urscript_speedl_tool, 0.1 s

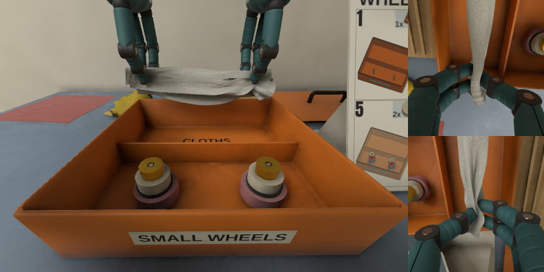R 90 49 283, 0 100 3, -1 -3 100, 0, tips 0 -6 144, 12 10 146, -12 10 146. L -104 48 280, -1 100 2, 2 2 -100, 1, tips 0 9 143, 12 -8 145, -12 -9 145. Base. Head 0 32. Camera 199, 0 53 85, 100 0 0

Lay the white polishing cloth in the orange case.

speedl(in_tool([-0.010, 0.010, 0.039, 0.00, 0.00, 0.00]), a=5) # right
rq_move(255) # right
set_thumb([0.000, 0.000, 0.000]) # right
set_index([0.000, 0.000, 0.000]) # right
set_middle([0.000, 0.000, 0.000]) # right
speedl(in_tool([0.006, -0.007, 0.035, 0.00, 0.00, 0.00]), a=5) # left
rq_move(255) # left
set_thumb([0.000, 0.000, 0.000]) # left
set_index([0.000, 0.000, 0.000]) # left
set_middle([0.000, 0.000, 0.000]) # left
set_base([0.000, 0.000, 0.00])
set_head([0.00, 0.00])
